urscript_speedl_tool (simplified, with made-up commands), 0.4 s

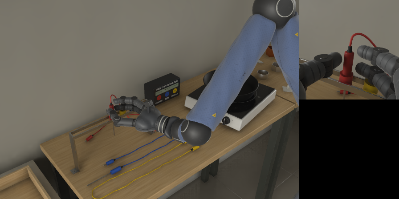R -132 662 969, -87 -1 49, 49 -4 87, 22, tips 0 -23 176, 15 22 178, -15 22 178. Base. Camera 1727, -1 54 84, 100 1 0

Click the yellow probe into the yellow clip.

speedl(in_tool([0.000, 0.001, -0.040, 0.00, 0.00, 0.00]), a=5)
rq_move(219)
set_thumb([0.000, 0.000, 0.000])
set_index([0.000, 0.000, 0.000])
set_middle([0.000, 0.000, 0.000])
set_base([0.000, 0.000, 0.000])
